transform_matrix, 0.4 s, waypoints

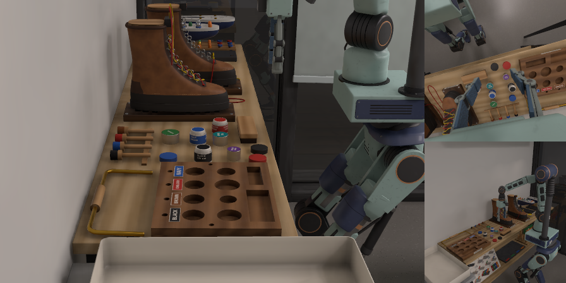R 326 243 255, 0 0 -100, 0 100 0, 82. Base. Camera 524 1905 687, -2 -93 -37, -100 2 1
matrix: -1.000 -0.002 0.002 0.326 -0.002 1.000 0.002 0.243 -0.002 0.002 -1.000 0.255; gripper: 0.082
base: 0.000 0.000 0.000

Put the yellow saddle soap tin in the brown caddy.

matrix: -1.000 -0.001 0.001 0.348 -0.001 1.000 -0.002 0.096 -0.001 -0.002 -1.000 0.256; gripper: 0.070
